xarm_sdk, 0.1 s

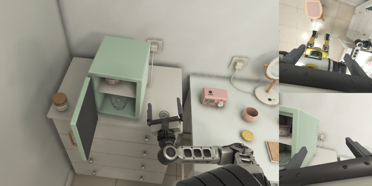R 274 -582 1021, 12 -98 15, -92 -5 40, 110. L 275 -50 1352, 0 0 -100, 0 -100 0, 110. Camera 341 5 1754, 4 -65 -76, -99 -11 4
right.set_servo_cartesian([273.8, -581.6, 1021.2, 68.8, -64.6, 26.3])
right.set_gripper_position(850)
left.set_servo_cartesian([274.9, -49.6, 1352.0, 179.9, 0.0, 0.0])
left.set_gripper_position(850)

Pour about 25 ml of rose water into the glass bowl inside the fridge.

right.set_servo_cartesian([262.4, -576.8, 967.5, 98.4, -74.9, -0.7])
left.set_servo_cartesian([275.0, -49.6, 1352.0, 179.9, -0.1, 0.1])
